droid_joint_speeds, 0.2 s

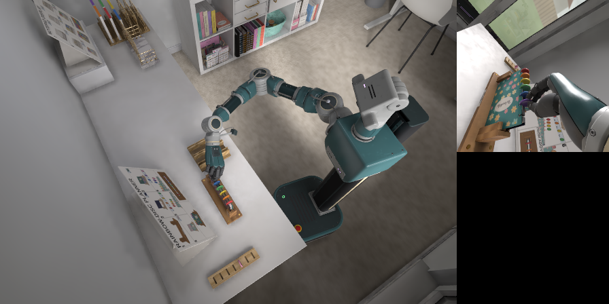R joints 62 59 -65 95 126 -49 -84, 565 -128 920, 37 36 -86, -7 93 37, 0, tips 14 42 123, 24 55 126, 6 55 125, -11 43 56, -22 42 51. Torso joints 628. Base. Camera 633 310 1990, -13 -44 -89, -95 32 -1

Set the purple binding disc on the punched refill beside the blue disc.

[-0.02, 0.01, 0.00, 0.01, 0.00, 0.01, -0.01, 0.99, -0.005, -0.039, 0.013, 0.002, 0.026, 0.008, 0.001, 0.028, 0.010, 0.000, 0.000, 0.000, 0.000, 0.000, 0.000, 0.000, 0.000, 0.000, 0.00]
